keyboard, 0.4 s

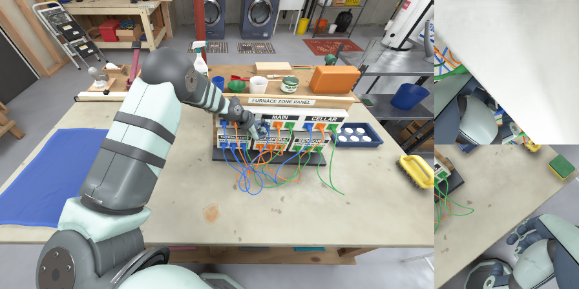R 495 330 105, -78 57 24, 62 72 31, 20, tips 14 17 90, 14 62 92, 5 37 62, -8 34 56. L 199 473 502, 94 11 31, 5 -98 21, 0, tips 10 -30 89, 15 -49 93, 6 -38 53, -8 -37 46. Base. Head 31 49. Camera 678, 0 75 66, 100 0 0

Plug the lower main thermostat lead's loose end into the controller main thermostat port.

R> x1 L> a1 w1 e1 x1
